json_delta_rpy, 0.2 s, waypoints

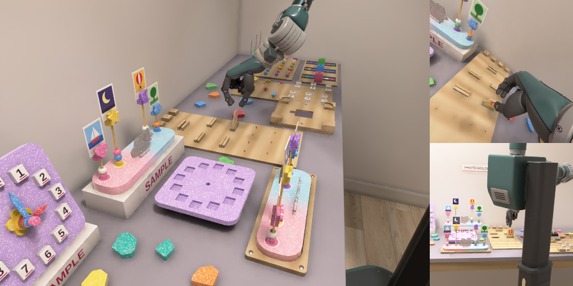R 423 -366 922, 6 -3 -100, 83 -55 7, 16, tips 15 31 124, 24 62 125, 7 62 125, -10 40 66, -22 40 59. Base. Camera 669 381 1255, -20 -83 -52, -97 23 1

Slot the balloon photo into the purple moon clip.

{"arm": {"position": {"x": -1.0, "y": -10.9, "z": -7.0}, "rotation": {"roll": -0.1, "pitch": -0.1, "yaw": -0.1}, "thumb": {"thumb_x": 0.1, "thumb_y": -0.2, "thumb_z": 0.0}, "index": {"index_x": 0.3, "index_y": -0.3, "index_z": 0.0}, "middle": {"middle_x": 0.0, "middle_y": 0.1, "middle_z": 0.0}, "ring": {"ring_x": -0.1, "ring_y": 0.4, "ring_z": -0.5}, "little": {"little_x": 0.2, "little_y": 0.0, "little_z": 0.0}}}
